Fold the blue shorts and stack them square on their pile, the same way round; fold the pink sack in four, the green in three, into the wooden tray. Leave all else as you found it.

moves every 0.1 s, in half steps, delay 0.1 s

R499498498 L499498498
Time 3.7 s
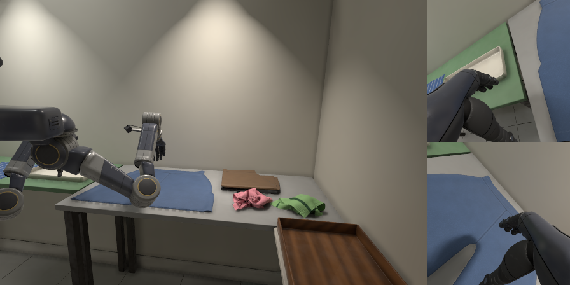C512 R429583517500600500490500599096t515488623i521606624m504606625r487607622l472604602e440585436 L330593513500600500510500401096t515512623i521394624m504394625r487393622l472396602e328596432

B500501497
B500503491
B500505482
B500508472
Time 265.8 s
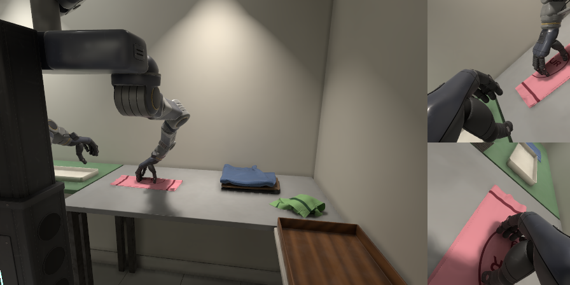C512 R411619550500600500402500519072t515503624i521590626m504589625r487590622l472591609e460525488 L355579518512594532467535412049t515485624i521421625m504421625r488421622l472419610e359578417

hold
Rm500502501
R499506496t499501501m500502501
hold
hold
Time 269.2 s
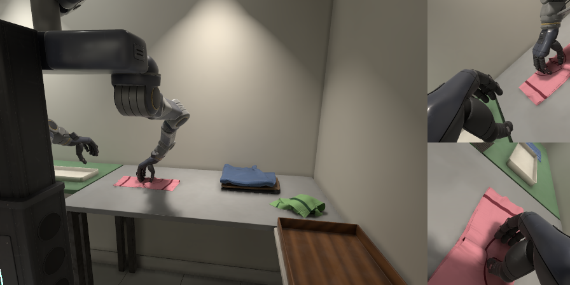C512 R411619550500600500402500520042t516520624i521577625m504577625r487578622l472579610e460524488 L355579518512594532467535412049t515485624i521421625m504421625r488421622l472419610e359578417

Rt499502500i500499500m500500501r500494500l500494500
Rt500515499i500494500m500497500
Rt501527496i500489499m500494499
Rt503533491i499485497m500492498
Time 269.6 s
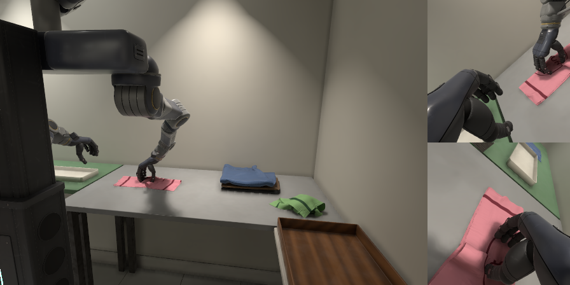C512 R411619550500600500402500520039t515521624i521575625m504576625r487572622l472574610e460525488 L355579518512594532467535412049t515485624i521421625m504421625r488421622l472419610e359578417

R502506496t502523493i499487497m500493499r500497500l500497500
Rt501506499i500493499m500495500r500494500l500495500
R502504496t499497502i500498500r500496500
R502506496t499489504i500502501m500500501r500499500l500499500
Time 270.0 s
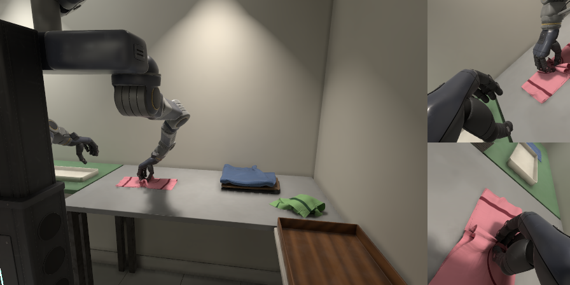C512 R411619550500600500402500520006t517545619i520563623m504567624r487568622l472570610e460525488 L355579519512594532467535412049t515485624i521421625m504421625r488421622l472419610e359578417

Rt499483505i500506502m500503502r500503500l500503500
Rt499482504i501507502
Rt499484503i501508502m500504502
Rt499486502i501507501
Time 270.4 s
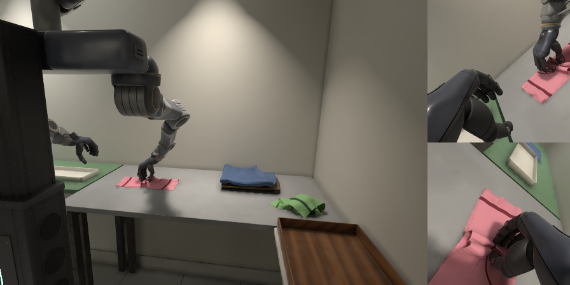C512 R411619550499600500402499520021t516531623i521567625m504568625r487570622l472572610e460525488 L355579518512594532467535412049t515485624i521421625m504421625r488421622l472419610e359578417

Rt499488502m500503501
R504508495t499489502i500504501m500503501
Rt500500501i500499500m499500500r500494500l500494500
Rt501509498i500494499m500497499
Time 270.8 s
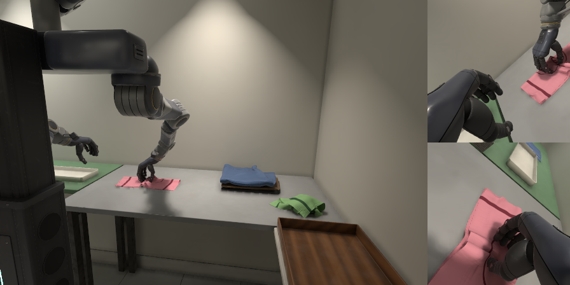C512 R411619550500600500402500520032t515524624i521572626m504570626r487570622l472572610e460524488 L355579518512594532467535412049t515485624i521421625m504421625r488421622l472419610e359578417

R504508495t501516496i499491498m500495498
Rt501516496i499492498m500495499
R499504496t502518495i499490498m500495499r500499500l500499500
Rt502513496i500491498m500495499r500498500l500498500
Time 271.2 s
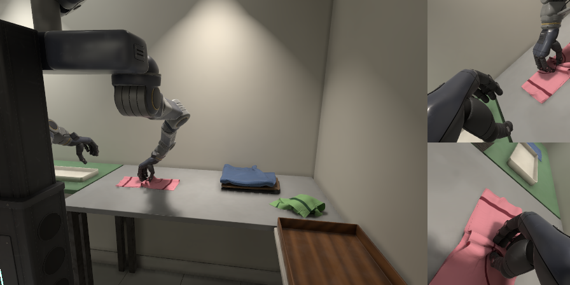C512 R411619549500600500402500520010t516539621i520563624m504565624r487564622l472566610e460525488 L355579519512594532467535412049t515485624i521421625m504421625r488421622l472419610e359578417

R502504496t502514494i500490497m500494499r500497500l500497500
Rt501510496i500492498r500496500l501496500
R502504496t501506498i500494499
Rt500503499i500495499m500498500r500497500l500497500
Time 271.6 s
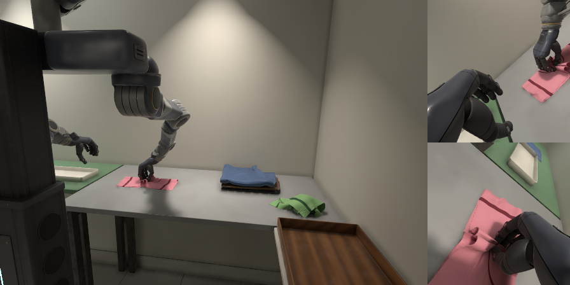C512 R411619549500600500402500520002t516544620i521560624m504561624r487560622l472563610e460525488 L355579518512594532467535412049t515485624i521421625m504421625r488421622l472419610e359578417

R502506496t500505499i500494499m500497500
Rt500504499r500498500l500498500
Rt501513495i500490497m501495499
Rt501514494i500489496m501494498r500498500l500498500
R502506496t503522489i499484494m501492497
Rt503524487m500491496
Rt503524487i499483493r500498499
Rt503525487i499482493m500490497l500499500
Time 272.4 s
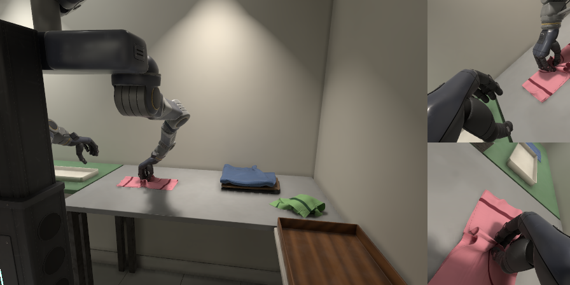C512 R411619549499600500402499520000t516545621i520560625m504559625r487556622l472558610e460525488 L355579518512594532467535412049t515485624i521421625m504421625r488421622l472419610e359578417

hold
Rt503525486i500481492m501490496r500498500l500499500
R503506498t504526486i501480492m501490496l500498500
Ri500480492
hold
R502506493m500489495r500499500
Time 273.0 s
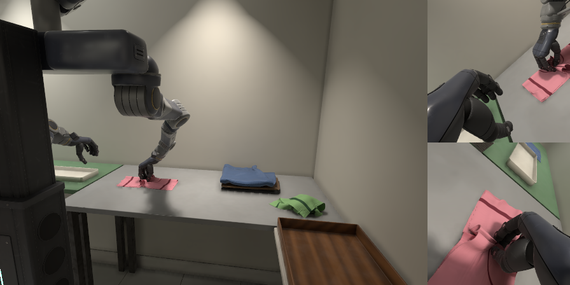C512 R411619550499600500402499520000t517544621i523559625m505559625r487555622l472556610e460525488 L355579518512594532467535412049t515485624i521421625m504421625r488421622l472419610e359578417

hold
hold
hold
R502496496
R504494495
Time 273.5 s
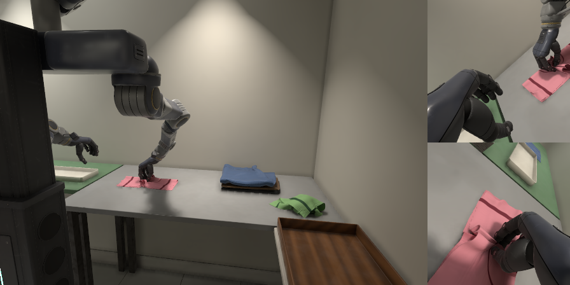C512 R411618549500600500402500519000t517545621i523560625m505559625r487554622l472556610e460524488 L355579519512594532467535412049t515485624i521421625m504421625r488421622l472419610e359578417

R502486496r500499500e512494499
R500476497e513490501
R500466497e517484500
R499462496e519480499
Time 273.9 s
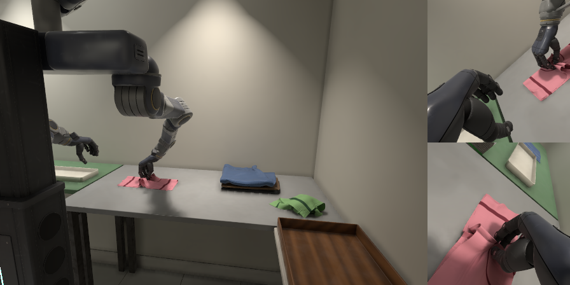C512 R412614549500600500402500519000t517545621i523560625m505559625r487554622l472556610e464521488 L355579519512594532467535412049t515485624i521421625m504421625r488421622l472419610e359578417

R499460496e517476500
R499460496499498498500e513474498
R500460497e510472497
R500460497500500500500e508472501
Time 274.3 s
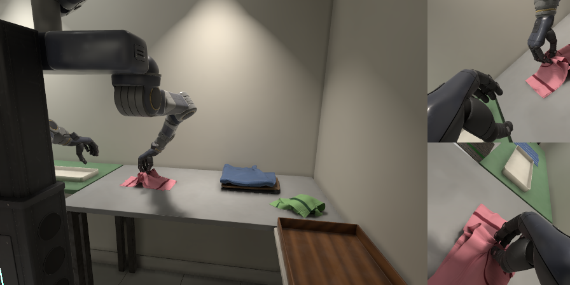C512 R412606549501600500402501519000t517545621i523560625m505559625r487554622l472556610e467515488 L355579519512594532467535412049t515485624i521421625m504421625r488421622l472419610e359578417

R501462494
R498462494
R499460496
R501460494
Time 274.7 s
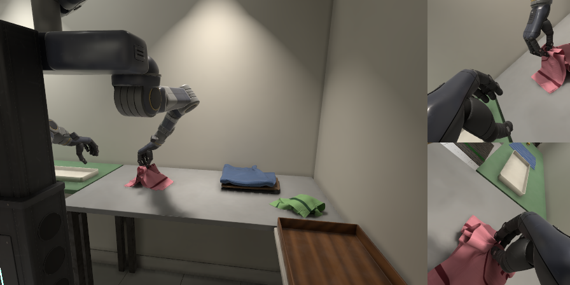C512 R412597548501600500402501519000t517545621i523560625m505559625r487554622l472556610e470508488 L355579519512594532467535412049t515485624i521421625m504421625r488421622l472419610e359579417

R501462492501500502500
R501462492501502504500
R501462492
R502462489500500503500
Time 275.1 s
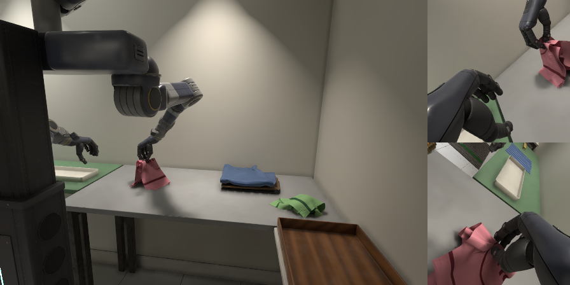C512 R412589547499600500402499520000t517545621i523560625m505559625r487554622l472556610e473502486 L355579519512594532467535412049t515485624i521421625m504421625r488421622l472419610e359579417

R502462489501500504500
R503462488501502504500
R503462488501502504500
R503460488501502504500
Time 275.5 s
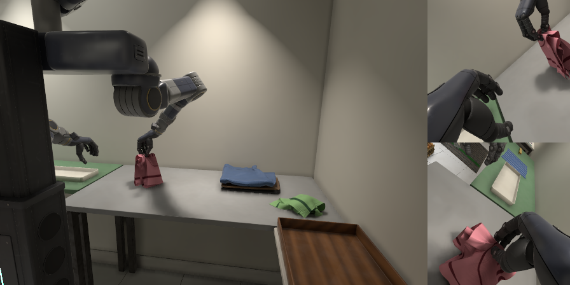C512 R412581545496600501402496521000t517545621i523560625m505559625r487554622l472556610e477497484 L355579519512594532467535412049t515485624i521421625m504421625r488421622l472419610e359579417

R502462486502502506500
R504464485502502506500
R504462485502502506500i497479491
R504462485500502507500m500488495
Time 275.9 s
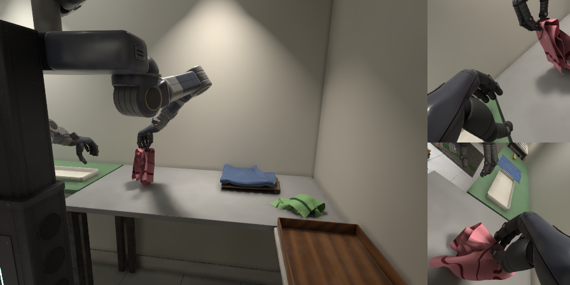C512 R413573542491600502403491522000t517545621i521560625m505559625r487554622l472556610e482492480 L355579519512594532467535412049t515485624i521421625m504421625r488421622l472419610e359579417

R505468486
R503474488501502504500
R500480490l500499500
R501486492500500503500t505526485r500499499
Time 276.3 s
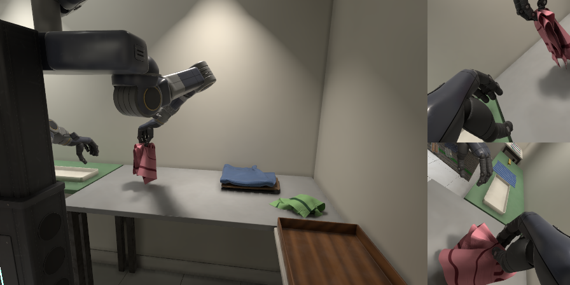C512 R414567540488599503404488523000t515545621i518560625m505559625r487554622l472555610e485488477 L356579518512594532467535412049t515485624i521421625m504421625r488421622l472419610e359579417

hold
hold
hold
R498498497
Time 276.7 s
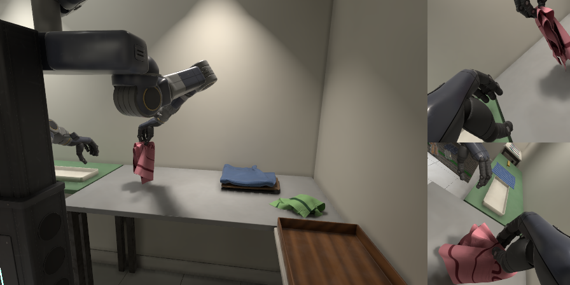C512 R414566540487599503404487523000t515545621i518560625m505559625r487553621l472555610e486488477 L356579519512594532467535412049t515485624i521421625m504421625r488421622l472419610e359579417

hold
hold
hold
hold
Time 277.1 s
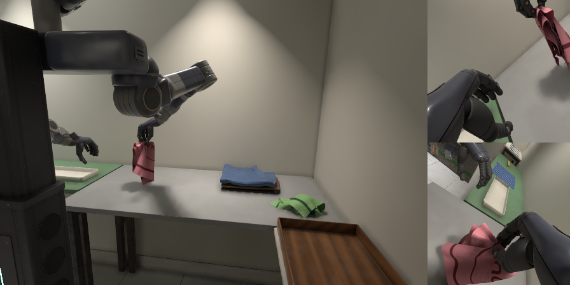C512 R414566539487599503404487523000t515545621i518560625m505559625r487553621l472555610e486488477 L355579518512594532467535412049t515485624i521421625m504421625r488421622l472419610e359579417

hold
hold
hold
hold
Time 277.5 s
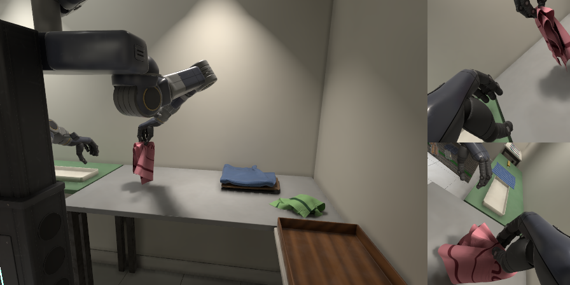C512 R414566540487599503404487523000t515545621i518560625m505559625r487553621l472555610e486488477 L355579519512594532467535412049t515485624i521421625m504421625r488421622l472419610e359579417

hold
hold
hold
hold
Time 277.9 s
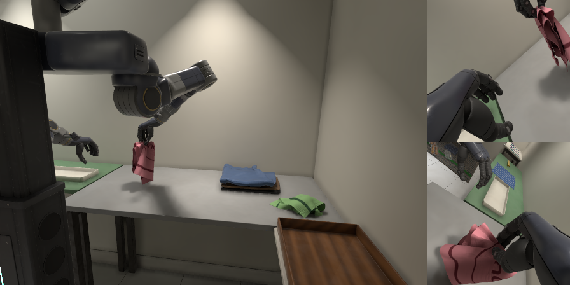C512 R414566540487599503404487523000t515545621i518560625m505559625r487553621l472555610e486488477 L356579519512594532467535412049t515485624i521421625m504421625r488421622l472419610e359579417

hold
hold
hold
hold
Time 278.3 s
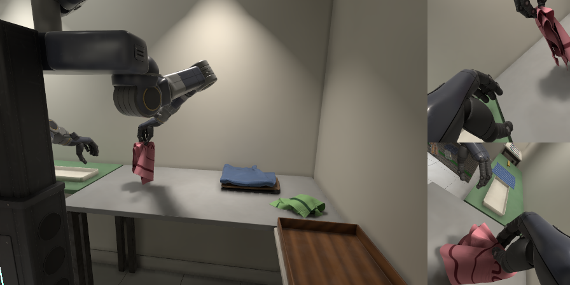C512 R414566540487599503404487523000t515545621i518560625m505559625r487553621l472555610e486488477 L355579519512594532467535412049t515485624i521421625m504421625r488421622l472419610e359579417

hold
hold
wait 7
Re507514500
Re518534497
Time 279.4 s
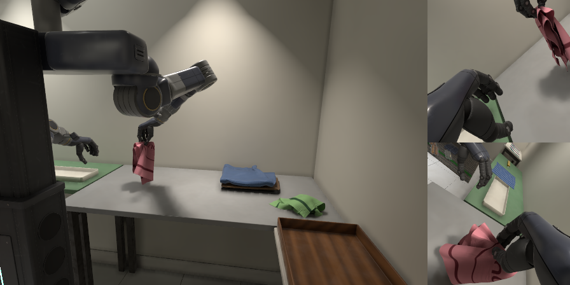C512 R414566539487599503404487523000t515545621i518560625m505559625r487553621l472555610e487489477 L355579519512594532467535412049t515485624i521421625m504421625r488421622l472419610e359578417

Re524550495
Re522560496
Re521562492
Re515562494
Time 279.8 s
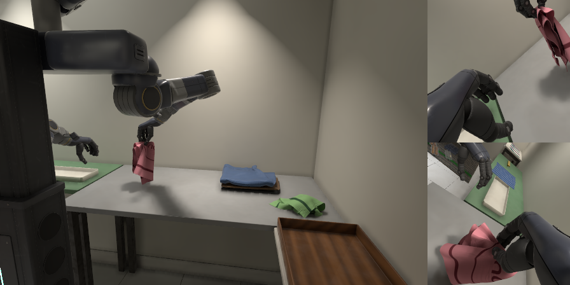C512 R414566540487599502404487523000t515545621i518560625m505559625r487553621l472555610e492501475 L356579519512594532467535412049t515485624i521421625m504421625r488421622l472419610e359578417

Re511566495 Le497500502
Re505568494
Re500572493
Re492576493
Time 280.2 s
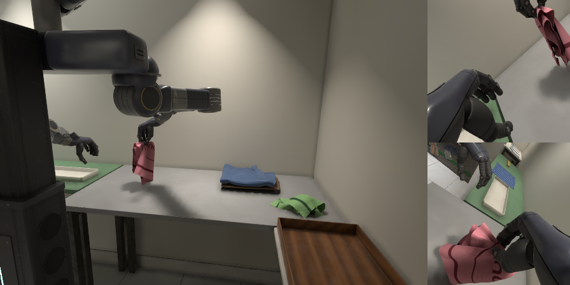C512 R414566539487599503404487523000t515545621i518560625m505559625r487553621l472555610e493516474 L355579518512594532467535412049t515485624i521421625m504421625r488421622l472419610e359578417

R499500498502500499500e486572495
Re479572495
Re472572496
Re468566496
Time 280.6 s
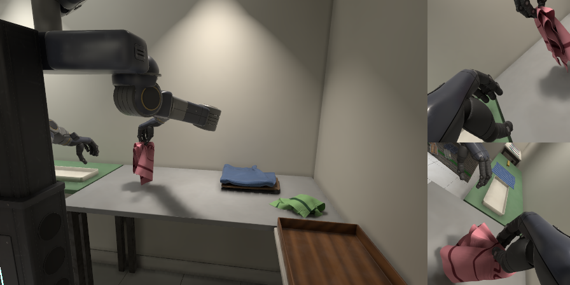C512 R414566540487599503404487523000t515545621i518560625m505559625r487553621l472555610e489532472 L356579519512594532467535412049t515485624i521421625m504421625r488421622l472419610e359578417

Re463562497
R499498498e459556498
Re470536500
hold
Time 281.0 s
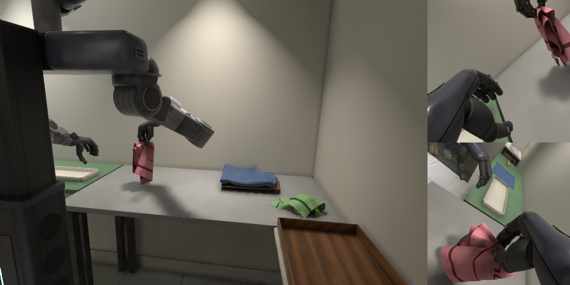C512 R414566540487599503404487523000t515545621i518560625m505559625r487553621l472555610e482543472 L355579519512594532467535412049t515485624i521421625m504421625r488421622l472419610e359579417

hold
hold
hold
hold
Re513484501
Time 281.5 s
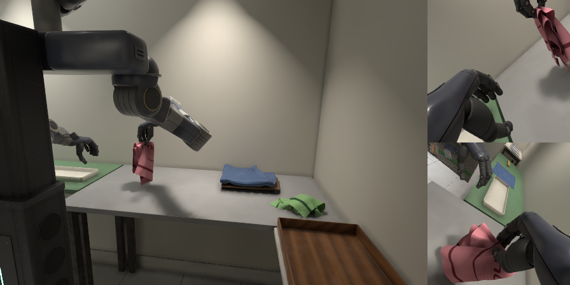C512 R414566540488599503404487523000t515545621i518560625m505559625r487553621l472555610e482543472 L356579519512594532467535412049t515485624i521421625m504421625r488421622l472419610e359579417

Re530460503
Re538442504
Re535436504
Re529432506
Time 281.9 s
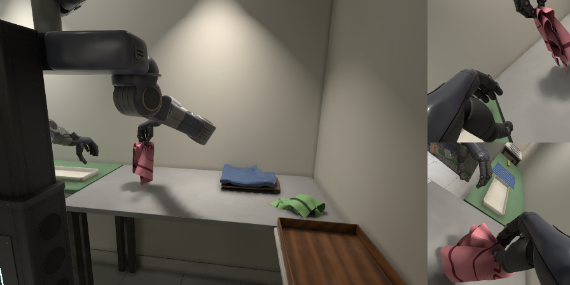C512 R414566540488599503404487523000t515545621i518560625m505559625r487553621l472555610e489532473 L356579519512594532467535412049t515485624i521421625m504421625r488421622l472419610e359578417

Re524432505
Re516430508
Re512430506
Re506432505
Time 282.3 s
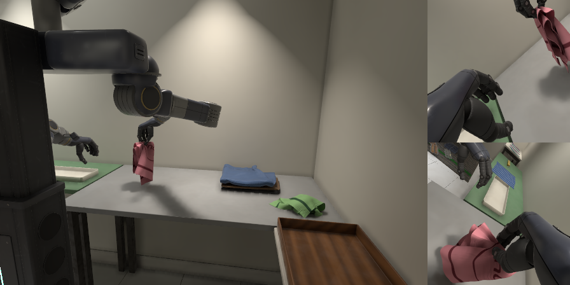C512 R414566540488599503404487523000t515545621i518560625m505559625r487553621l472555610e493517474 L356579519512594532467535412049t515485624i521421625m504421625r488421622l472419610e359578417

R498498497e499432508
Re491436509
Re487440509
Re485438506
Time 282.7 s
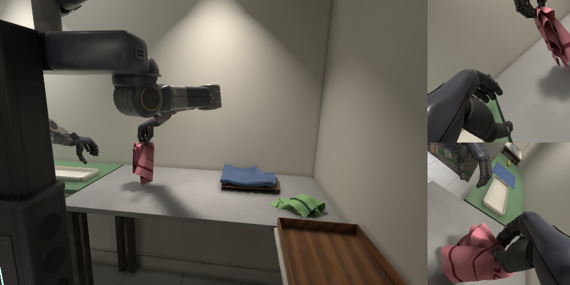C512 R414566540488599503404487523000t515545621i518560625m505559625r487553621l472555610e492502475 L356579519512594532467535412049t515485624i521421625m504421625r488421622l472419610e359578417

Re480444507
Re485462503
R499498498
hold
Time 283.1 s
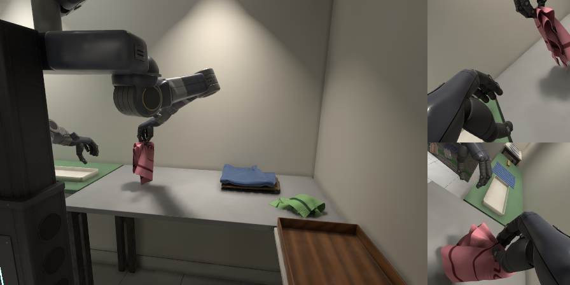C512 R414566540488599503404487523000t515545621i518560625m505559625r487553621l472555610e489494476 L355579519512594532467535412049t515485624i521421625m504421625r488421622l472419610e359578417

hold
hold
hold
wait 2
R502498499504504505500 L499500498499500498500m500499500r500499500l500499500
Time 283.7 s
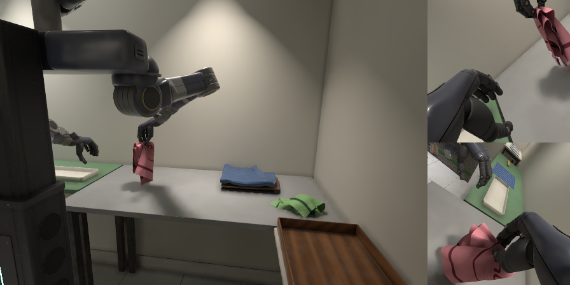C512 R414566540487599504404487523000t515545621i518560625m505559625r487553621l472555610e489494476 L355579519512594532467535412049t515485624i521421625m504421625r488421622l472419610e359578417

R503496500506506508500 Lt500501500i500499500
R506496501509510513500 L500498500499500496500
R507496502513514515500 L501498502499500496500t500501500m500499500r500499500l500499500
R508496504516518518500 L501498502500498493500
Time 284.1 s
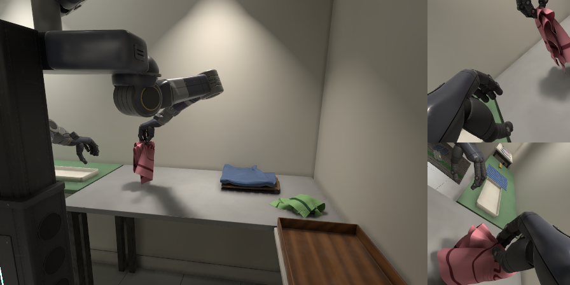C512 R415566541479597511407477529000t515545621i518560625m505559625r487553621l472555610e495497472 L356579519515594532468535412050t515486624i521420625m504420625r488420621l472418610e358579418

R506496505517518523500 L502496503499498491500t500501500i500499500
R508496504517520523500 L502496503499498491500
R509496506515520521500 L504496505499498491500t500501500m500499500r500499500l500499500
R506498505511520519500 L505494506497498490500
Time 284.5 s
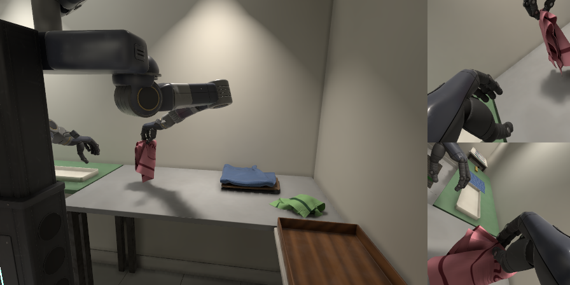C512 R416565543467591526417458538000t515545621i518560625m505559625r487553621l472555610e503507465 L357579520520593531472536411052t515487624i521420625m504420625r488419621l472417610e357579419

R506498505510520517500 L506494508499498488500t500501500i500499500r500499500
R506498505510518517500 L507496510499498488500
R505498504509518519500 L507494510499498488500t500501500i500499500m500499500r500499500l501499500
R505498504507520517500 L508492511497498490500
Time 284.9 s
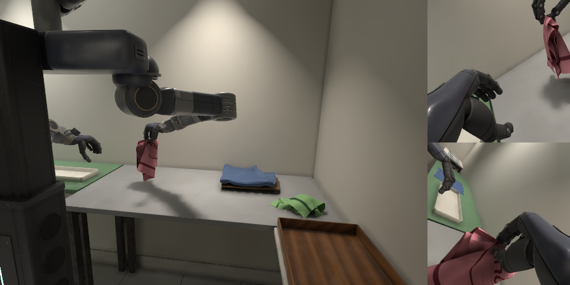C512 R418564545459582539432444547000t515545621i518560625m505559625r487553621l472555610e507518458 L359577523529591530477537410054t515488624i521419625m503419625r487418621l472416610e354580421

R505498504505518514500 L509494513497498490500t500501500i500499500r500499500
R505498504505518511500t505526486 L509494513499498488500
R504500502504518512500 L511492512498498487500t500501500i500499500m501499500r500499500l500499500
R504500502504518512500 L511492512498496487500
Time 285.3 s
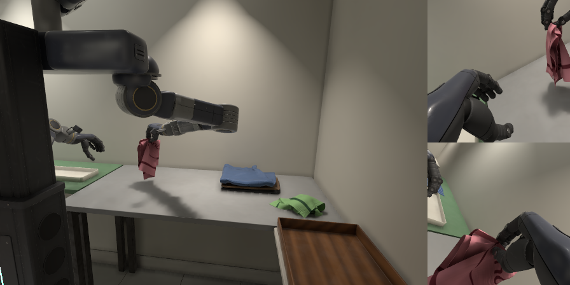C512 R419564547457577547445436554000t515545621i518560625m505559626r487553621l472555610e507527454 L362576526537589528482537409056t515488624i522418625m504418625r487417621l473415610e349581424

R504498502503518510500 L512492513498496487500t500501500i499499500m500499500r500499500
R504498502501518509500 L515492514498498487500m500499500
R503498500500516510500 L515492514499498486500t500501500i500499500m500499500r500499500l500499500
R503500500499516508500 L513492515499498486500t500501500m500499500
